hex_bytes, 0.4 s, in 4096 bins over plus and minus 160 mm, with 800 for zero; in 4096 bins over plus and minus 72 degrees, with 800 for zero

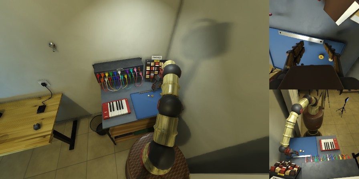R 256 896 784, -18 98 -9, 88 20 43, 81. Base. Camera 964, 0 77 64, 100 0 0

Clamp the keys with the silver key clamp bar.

80B86495C80080080063A800800800
